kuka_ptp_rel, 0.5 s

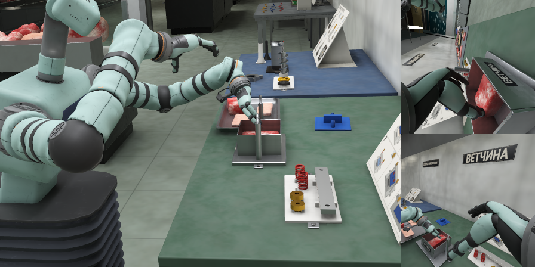R joints 91 71 -30 127 -122 66 -116, 476 -45 332, 11 73 -67, 90 21 38, 81, tips 13 -10 103, 18 89 104, 3 90 105. L joints 51 60 -12 98 116 -76 -49, 612 237 85, 55 -15 -82, 1 99 -17, 41, tips 13 -3 104, 13 -76 105, 5 -37 62. Torso joints 134. Base. Camera 664 -1268 558, -14 94 -31, 99 13 -6

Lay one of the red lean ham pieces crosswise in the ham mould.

L: PTP_REL {A1 10.65, A2 3.16, A3 -11.78, A4 3.85, A5 -8.75, A6 -9.22, A7 10.65}
L: GRIP(41.5)
